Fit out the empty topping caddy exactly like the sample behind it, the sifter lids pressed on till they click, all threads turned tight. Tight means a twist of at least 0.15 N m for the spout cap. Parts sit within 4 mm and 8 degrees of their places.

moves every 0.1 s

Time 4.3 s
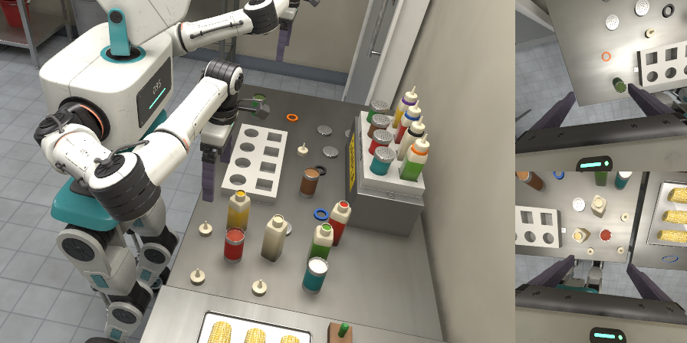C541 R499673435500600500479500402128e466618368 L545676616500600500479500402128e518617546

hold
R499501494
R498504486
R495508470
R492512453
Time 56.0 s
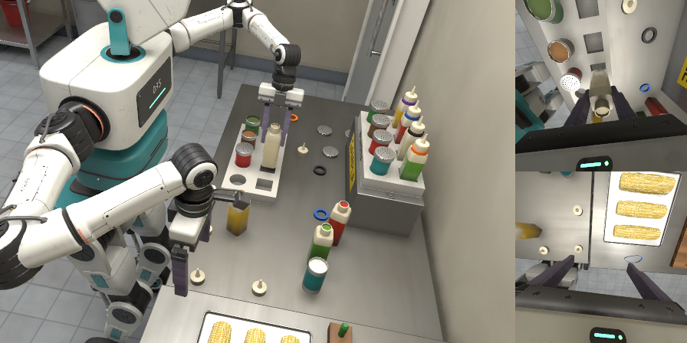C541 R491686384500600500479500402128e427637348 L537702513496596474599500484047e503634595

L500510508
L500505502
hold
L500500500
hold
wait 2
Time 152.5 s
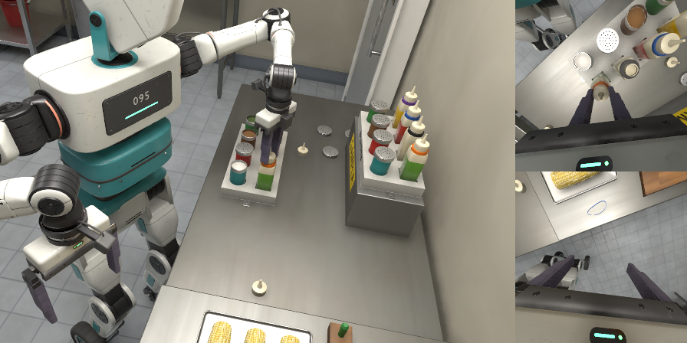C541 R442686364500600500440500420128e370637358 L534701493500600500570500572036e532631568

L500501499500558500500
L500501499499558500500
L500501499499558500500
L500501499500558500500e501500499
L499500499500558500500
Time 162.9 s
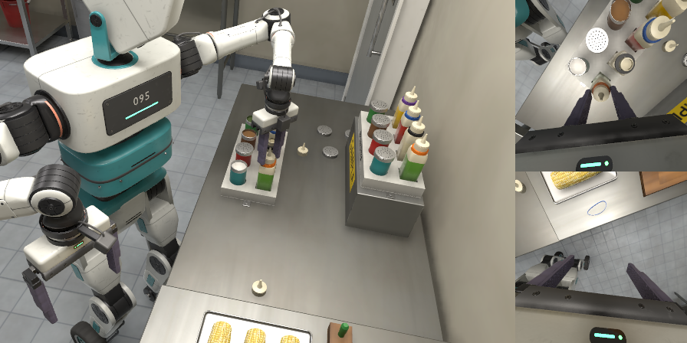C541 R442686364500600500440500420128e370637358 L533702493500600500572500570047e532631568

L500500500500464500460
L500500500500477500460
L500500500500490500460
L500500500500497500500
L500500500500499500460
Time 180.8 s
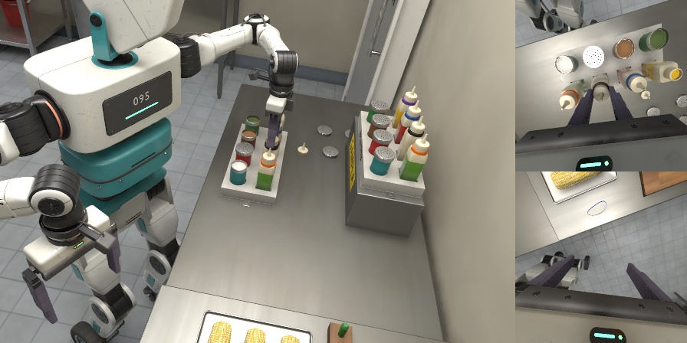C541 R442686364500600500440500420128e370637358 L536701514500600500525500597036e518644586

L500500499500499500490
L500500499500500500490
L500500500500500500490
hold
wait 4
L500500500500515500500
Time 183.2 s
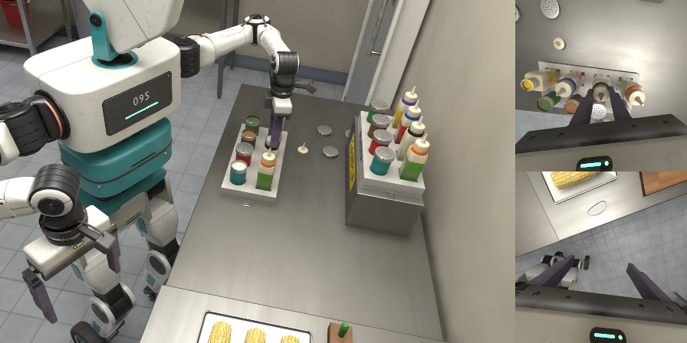C541 R442686364500600500440500420128e370637358 L537702514500600501502501400036e518644586

L500500499499554500500
L500500499499553500500
L500500499499546500500
L500500499500537500500
L500500499500521500500
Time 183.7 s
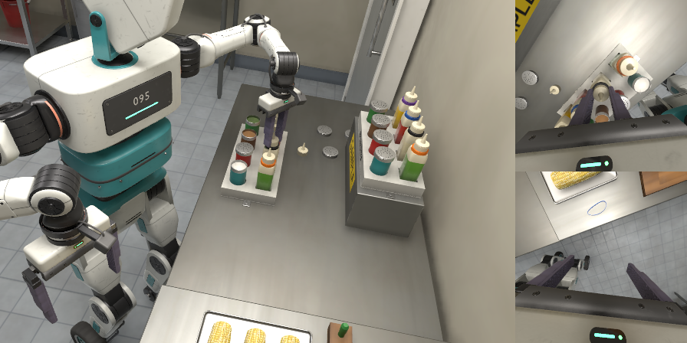C541 R442686364500600500440500420128e370637358 L537702514500600501427500432036e519644586

L500500499499507500500
hold
hold
L500500499499500500511
hold
hold
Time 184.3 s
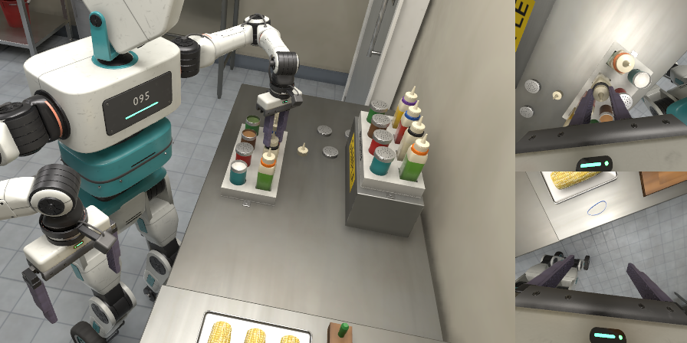C541 R442686364500600500440500420128e370637358 L537702514500600500419500442042e518644586

hold
hold
hold
L500500501500485500500
L499500501500469500500
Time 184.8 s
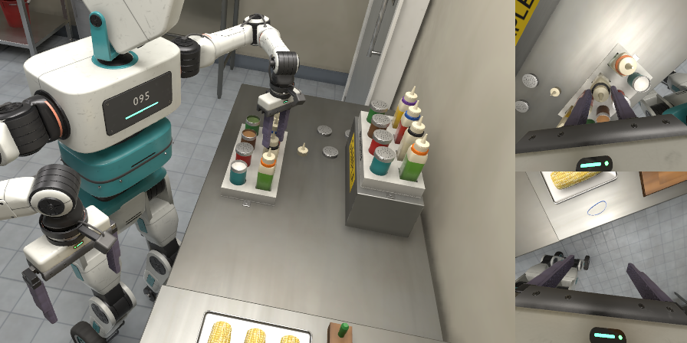C541 R442686364500600500440500420128e370637358 L537702514500600500429500430047e518644586

L499500501500457500500
L499500501500450500500
L500500500500447501500
L500500500500446501500
L500500500500446500500
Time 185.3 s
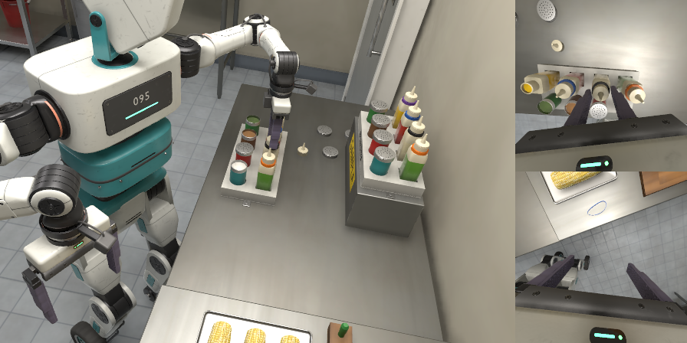C541 R442686364500600500440500420128e370637358 L536702514500600500517500401047e518644586

L500500500500447500500
L500500500500447500500
L500500500500446500500
L500500500500446500500
L500500500500446500500
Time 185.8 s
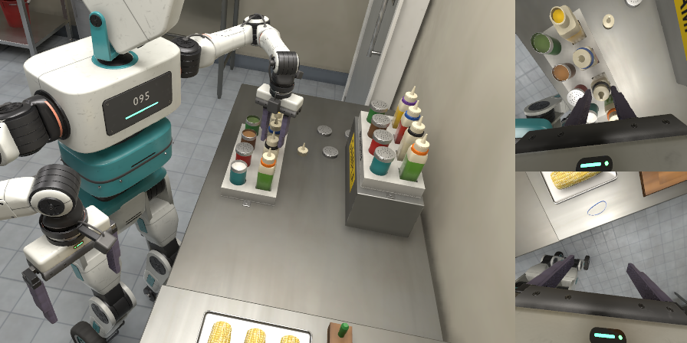C541 R442686364500600500440500420128e370637358 L536702514500600500593500463047e518644586

L500500500500446500500
L500500500500447500500
L500500500500447500500
L500500500500446499500
L500500500500446499500
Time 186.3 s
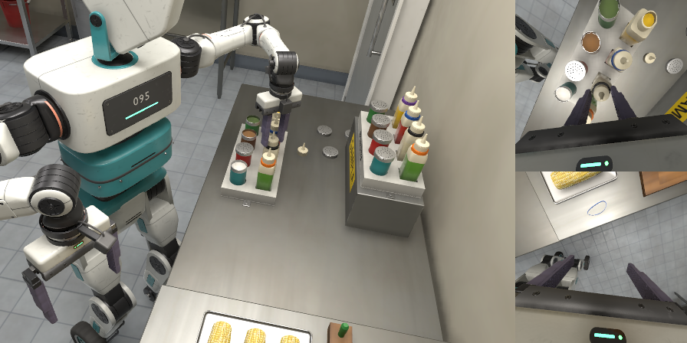C541 R442686364500600500440500420128e370637358 L536702514500600500580500560047e518644586

L500500500500448500500
L500500500500455500500
L500500500500464500460
L500500500500477500460
L500500500500489500460
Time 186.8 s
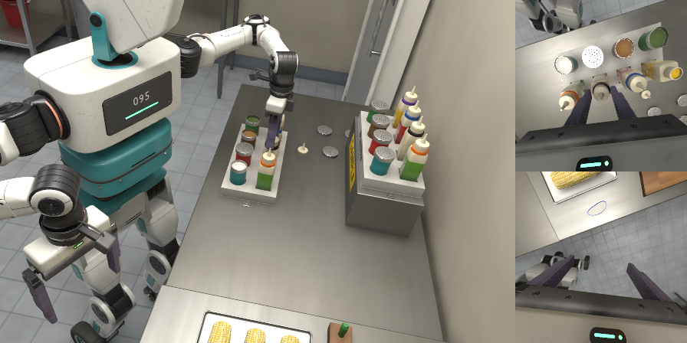C541 R442686364500600500440500420128e370637358 L536702514500600500526500597047e518644586

hold
L500500500500500500461
hold
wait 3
L500501499500515500500
L500501499500531500500
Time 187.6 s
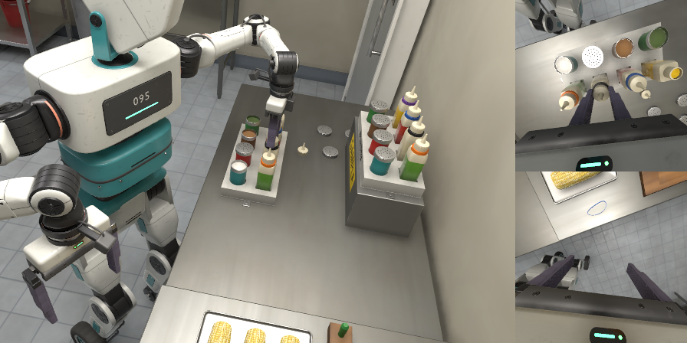C541 R442686364500600500440500420128e370637358 L536702514500600500533500594036e518644586

L500501499499543500500
L501501499499550500500
L501501499500554500500
L500501499500555500500
L500501499499554500500
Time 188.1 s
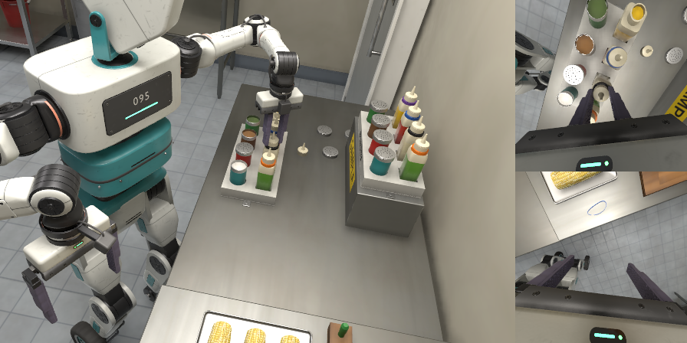C541 R442686364500600500440500420128e370637358 L537702514500600501595500530036e518644586

L500501499499554500500
L500501499500554500500
L500501498500554500500
L500501499500554501500
L500501499499555501500
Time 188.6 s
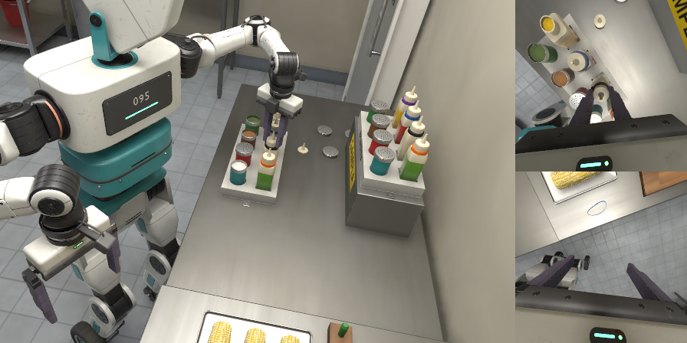C541 R442686364500600500440500420128e370637358 L537702514500600501575501434036e519645586

L500501499499555500500
L500501499499554500500
L500501498500554500500
L499501498500554500500
L499501499499554500500
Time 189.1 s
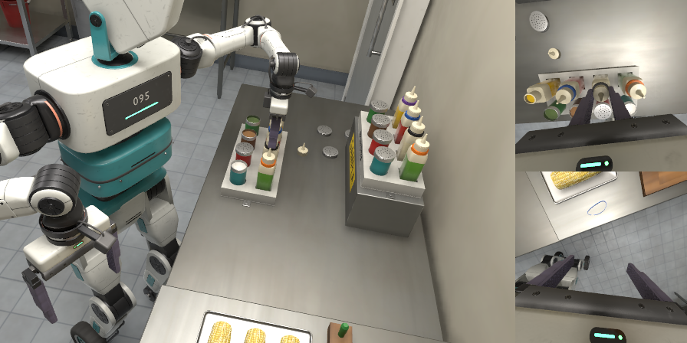C541 R442686364500600500440500420128e370637358 L537702514500600501481501402036e519645585

L500501499499553500500
L500501499499546500500
L499501499499537500500
L499501499500523500500
hold
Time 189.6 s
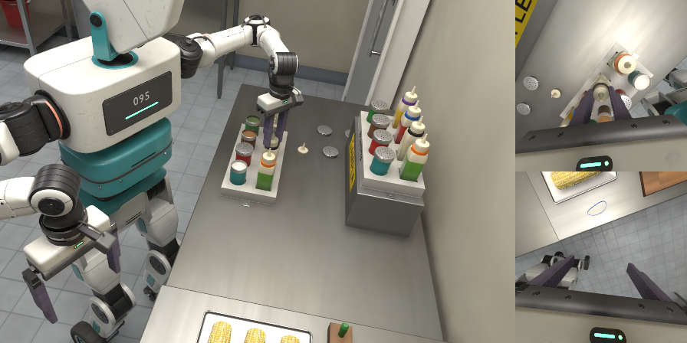C541 R442686364500600500440500420128e370637358 L537702514501600500422501438036e518645586

hold
L499501499499502501511
hold
L499501499500501500500
hold
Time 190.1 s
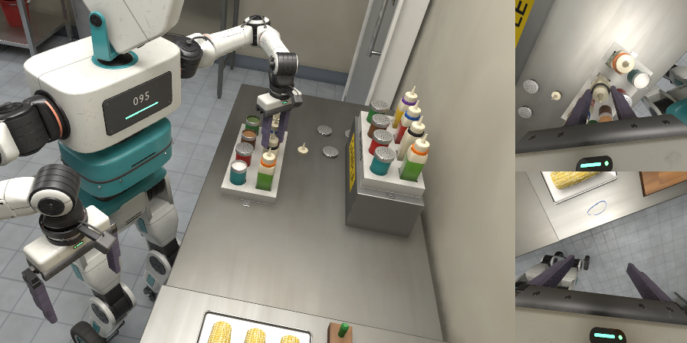C541 R442686364500600500440500420128e370637358 L537702514500600500419500441047e518645586

hold
hold
L500492500
L501482499
L509470495499499501500
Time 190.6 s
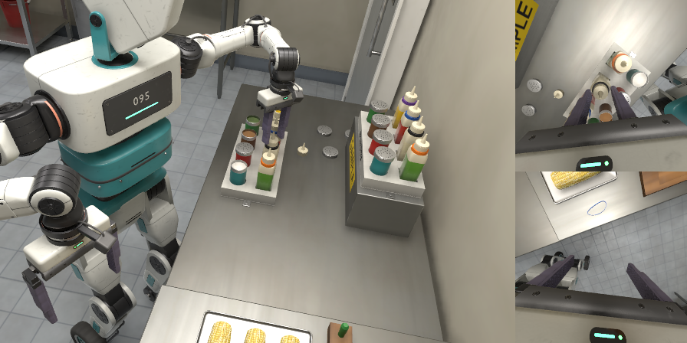C541 R442686364500600500440500420128e370637358 L537697513500600500419500441047e519645585

L519462491
L532464485500498500500
L543471479501496500500
L548479477501496500500e528500461
L547486478500497499500e521492467
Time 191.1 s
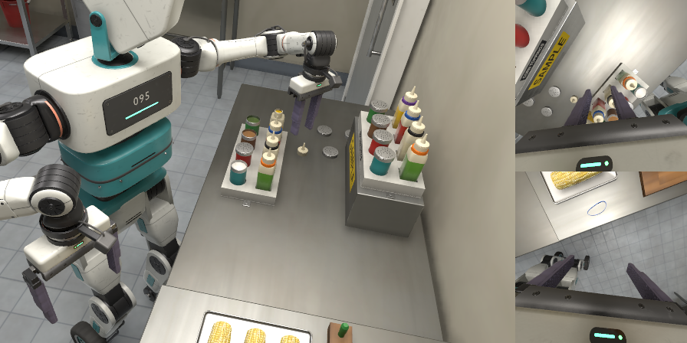C541 R442686364500600500440500420128e370637358 L558681504499600499422499437047e532646569

Re500500500 L536491484500498499500e513490476
L524495489e508494483
L514498494e504496491
L506500497e501496497
L502500499e500497500
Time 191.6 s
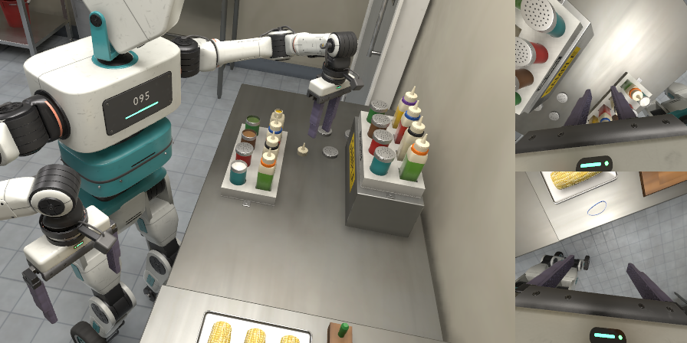C541 R442686364500600500440500420128e370637358 L567679500499600500423499436047e537643561

L501500500500499499500e500499500
Le500500500
hold
hold
B500500496
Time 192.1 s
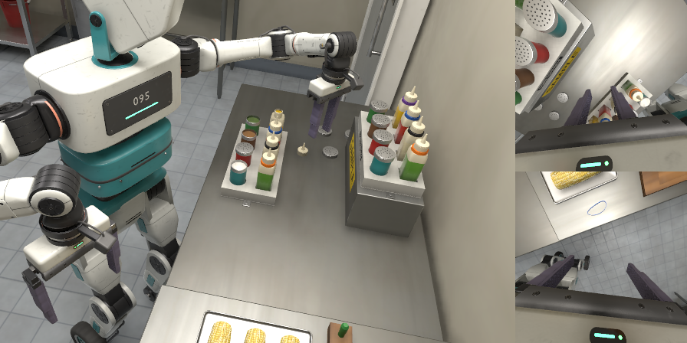C541 R442686364500600500440500420128e370637358 L567679500500600500424500436047e537643561

B500500488
B500500479
B500500470
R499500500 L500500499 B500500462
B500500454
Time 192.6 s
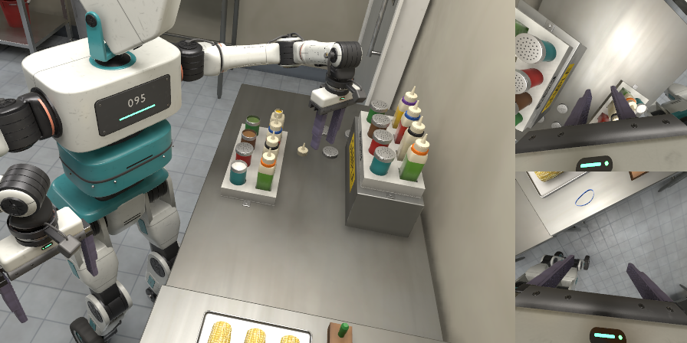C541 R429686362500600500432500427128e358637363 L568679484500600500417499444047e543643550

B500500447
L499500499500501500500 B500500441
R499500500 B500500435
B500500430
B500500426
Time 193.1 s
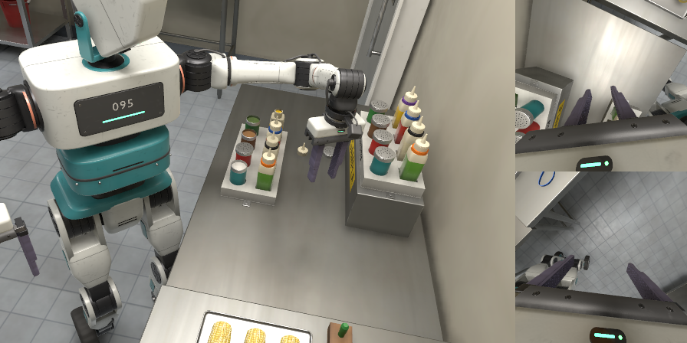C541 R398686364500600500416500445128e331638381 L562679448499600500406499467047e555643520

B500500424
B500500421
L500500499 B500500419
B500500419
L500499500 B500500420
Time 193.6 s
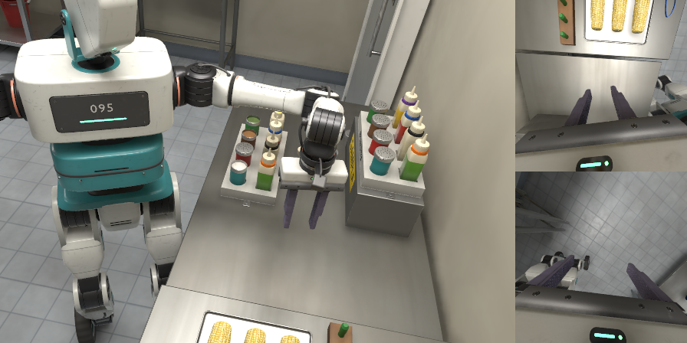C541 R362686377500600500404500473128e303638413 L544679406499600500400499497047e558643477

B500500422
B500500424
B500500428
B500500432
R500500500 B500500437
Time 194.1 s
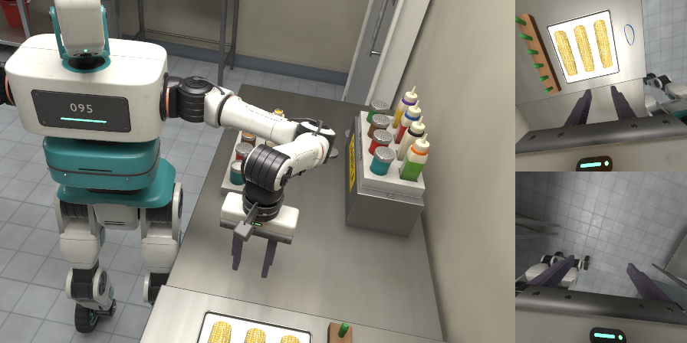C541 R334686398500600500400500501128e287638450 L517678376499600500403499525047e550643439

B500500443
B500500450
L501500500 B500500457
B500500465
L501501501 B500500473
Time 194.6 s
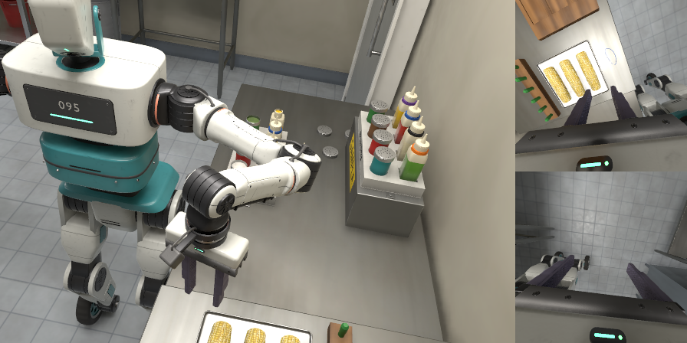C541 R320686414500600500402500518128e283638475 L497678361500600500409500541047e539643416

R501500499 B500500481
L501500500 B500500490
L501500500 B498500497
B492500501
B484500501
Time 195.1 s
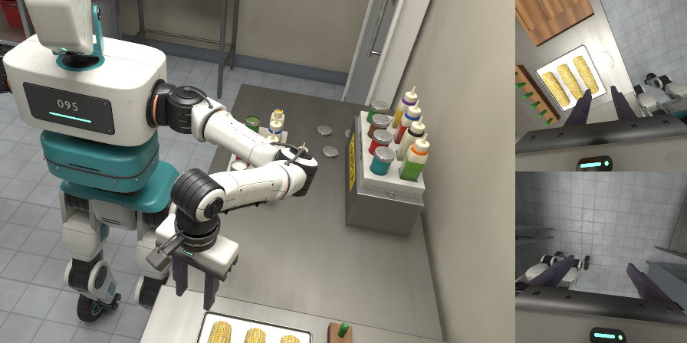C541 R319686418500600500402500520128e283638480 L495679361500600500410499543047e537643414

B475500500
B466500500
B458500500
B452500500
B447500500
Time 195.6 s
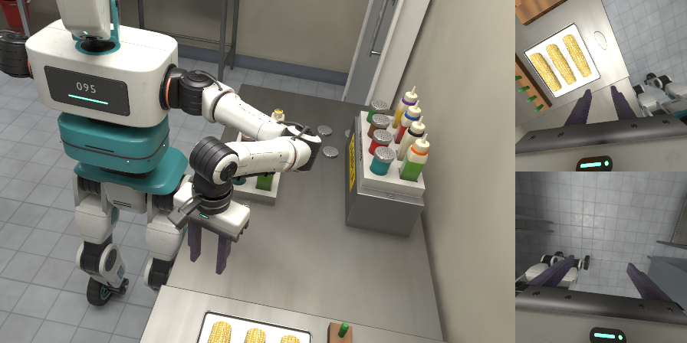C541 R323686439500600500402500520128e287637500 L499679383499600500410499543047e541643433

R500500500 B442500500
B437500500
B434500500
B432500500
B431500500
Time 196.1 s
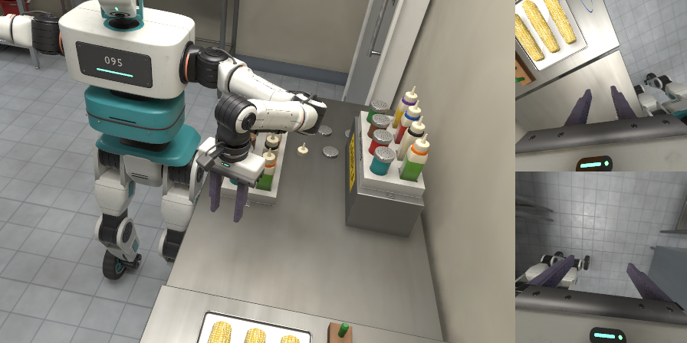C541 R330686474500600500402500520128e294637534 L506679418499600500410499543047e548643468

B431500501
B432500501
B435500500
B439500500
B443500500
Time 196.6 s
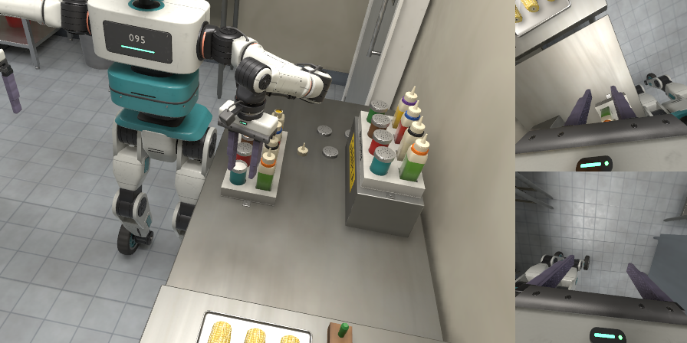C541 R338686510500600500402500520128e301638570 L514679454499600500410499543047e556643504

B448500500
B454500500
B461500500
B469500500
B477500500
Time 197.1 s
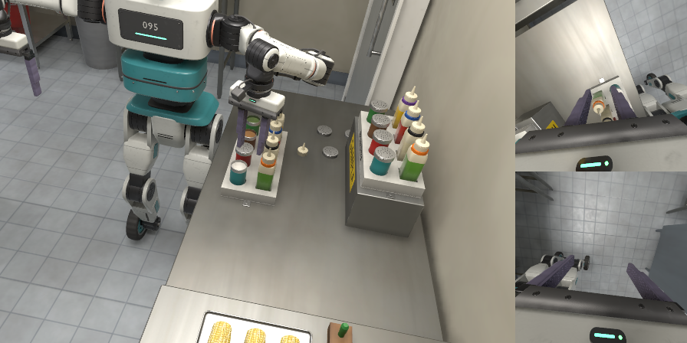C541 R342686531500600500402500520128e306638593 L518679475499600500410500543047e561643527

B485500500
hold
hold
B500500500
B497500500
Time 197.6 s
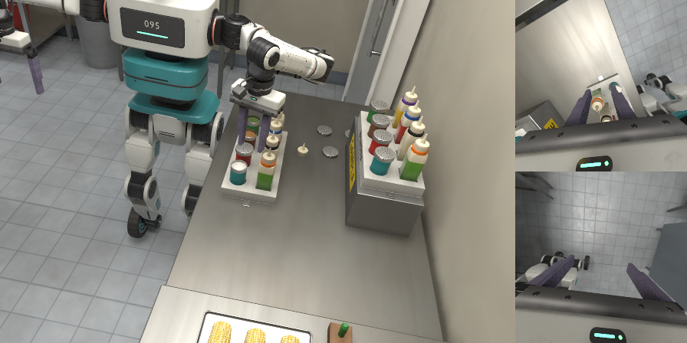C541 R342686533500600500402500520128e306638597 L518679477499600500410499543047e561643531

B496500500
B495500500
B495500500
B494500500
B494500500
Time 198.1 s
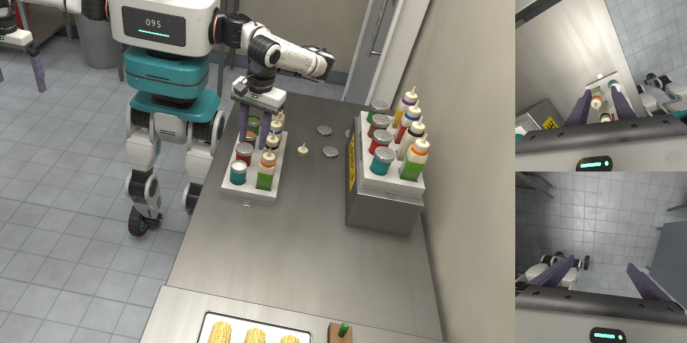C541 R343686536500600500402500520128e307638599 L519679481499600500410499543047e562643533

B493500500
B492500500
B491500501
B491500501
B491500500
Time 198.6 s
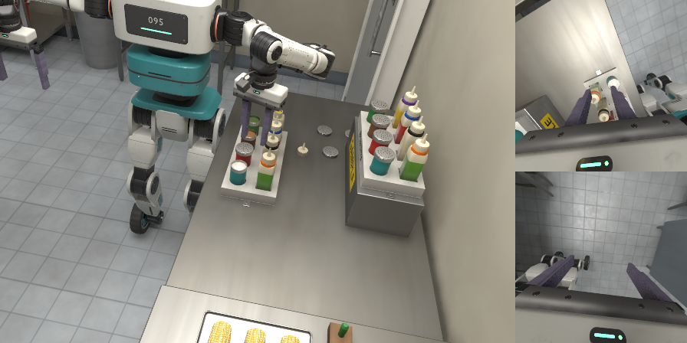C541 R344686541500600500402500520128e308638603 L520679485499600500410499543047e563643538

B490500499
B490500500
B490500500
B489500500
B489500500
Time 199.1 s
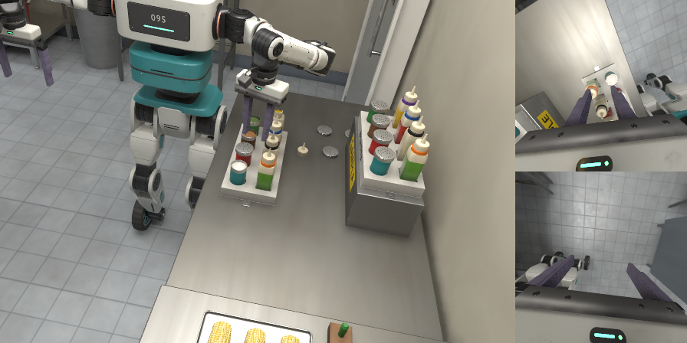C541 R345686547500600500402500520128e309637609 L521679491499600500410499543047e564643543

B489500500
B490500500
B490500500
B490500500
B490500500
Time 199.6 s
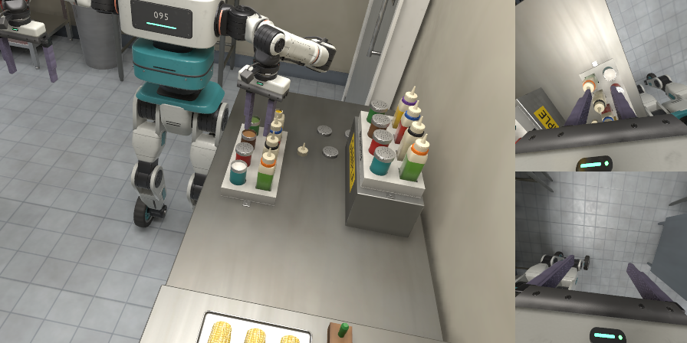C541 R346686552500600500402500520128e310638615 L522679496499600500410499543047e565643549

B491500500
B491500500
B491500500
B492500500
B493500500
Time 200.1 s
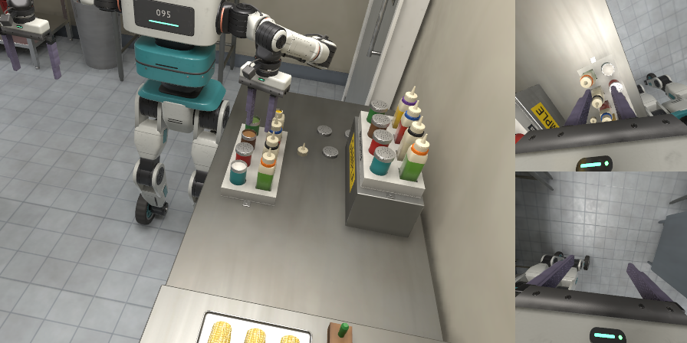C541 R347686557500600500402500520128e311638619 L523679501499600500410499543047e566643554

B494500500
B495500500
B495500500
B496500500
B497500500
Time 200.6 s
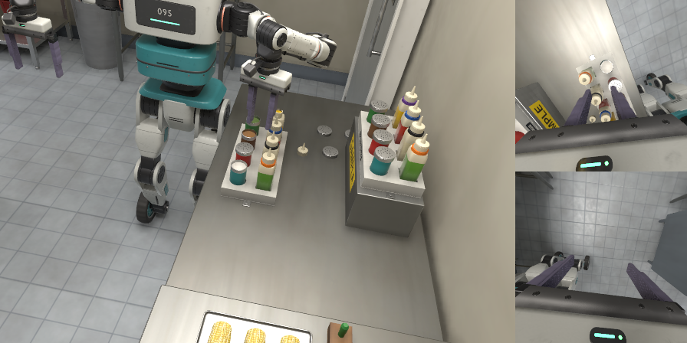C541 R348686559500600500402500520128e312638622 L524679504499600500410499543047e566643557

B498500500
hold
hold
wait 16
B500500502
B500500512
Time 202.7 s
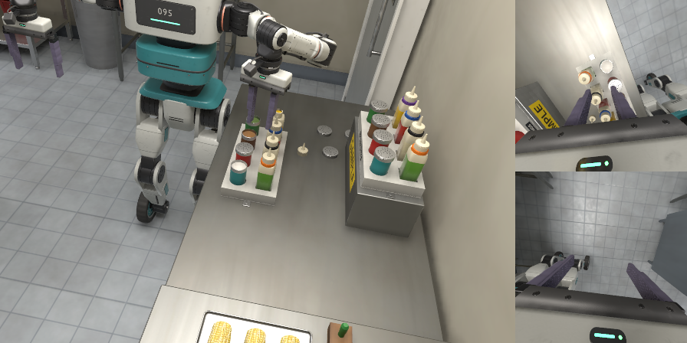C541 R348686560500600500402500520128e312637623 L524679504499600500410499543047e567643557

B500500526
R501500499 B500500541
L502500501 B500500553
B500500562
R501500500 B500500568
